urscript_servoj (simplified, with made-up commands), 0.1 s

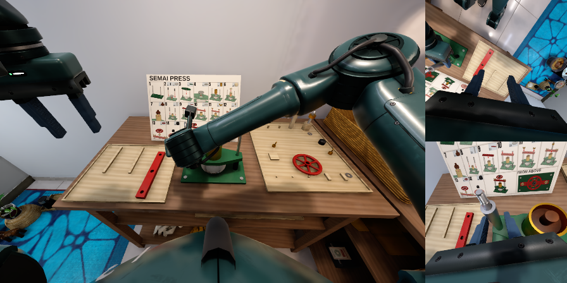R joints 109 0 -111 109 -131 74 110, 461 93 140, 75 17 -64, 22 -98 0, 35. L joints 130 65 -94 119 -59 109 76, 328 272 301, 1 1 -100, -31 95 0, 51. Torso joints 290. Base. Head 2 42. Camera 113 2 465, 74 2 -67, 3 -100 0
right: servoj([1.8945, 0.0073, -1.9374, 1.9061, -2.2795, 1.2967, 1.9151])
right: rq_move(174)
left: servoj([2.2706, 1.1310, -1.6461, 2.0720, -1.0331, 1.9060, 1.3322])
left: rq_move(138)
set_torso([0.290])
set_base([0.000, 0.000, 0.0000])
set_head([0.0273, 0.7324])

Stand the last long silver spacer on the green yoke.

right: servoj([1.9215, 0.0146, -1.9004, 2.0040, -2.2559, 1.3682, 1.9622])
